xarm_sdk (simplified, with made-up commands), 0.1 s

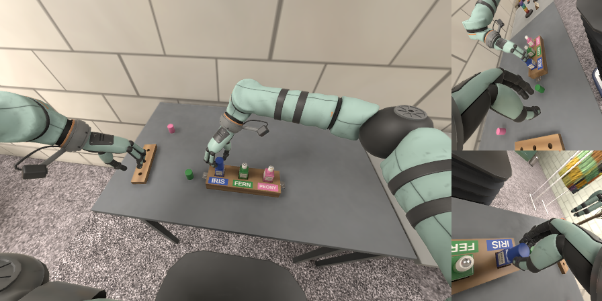R 417 78 107, 0 1 -100, -68 74 0, 22, tips 13 21 104, 20 57 105, 6 56 105. L 328 290 174, 0 0 -100, -48 87 0, 23, tips 12 -22 104, 20 -57 105, 5 -57 105. Base. Head 8 45. Camera 131 13 525, 61 10 -78, 14 -99 -1
right.set_servo_cartesian([417.2, 78.3, 107.3, 179.8, 0.3, -137.5])
right.set_gripper_position(237)
right.move_thumb(12.9, 21.4, 104.3)
right.move_index(19.9, 57.2, 105.3)
right.move_middle(5.7, 55.7, 105.3)
left.set_servo_cartesian([328.0, 289.7, 174.1, 179.9, 0.1, -151.0])
left.set_gripper_position(243)
left.move_thumb(12.4, -21.6, 104.2)
left.move_index(20.0, -57.0, 105.2)
left.move_middle(5.3, -57.5, 105.0)
base.move(0.0, 0.0, 0.0)
head.move(7.9, 45.1)

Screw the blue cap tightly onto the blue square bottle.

right.set_servo_cartesian([417.4, 78.7, 106.3, 179.9, 0.3, -139.1])
right.set_gripper_position(48)
right.move_thumb(13.9, 34.7, 100.8)
right.move_index(18.9, 52.6, 104.3)
right.move_middle(4.7, 49.2, 103.3)
left.set_servo_cartesian([327.9, 290.2, 174.0, 179.9, 0.1, -151.0])
left.set_gripper_position(249)
left.move_thumb(12.6, -21.0, 104.2)
left.move_index(20.0, -57.1, 105.1)
left.move_middle(5.3, -58.0, 104.9)
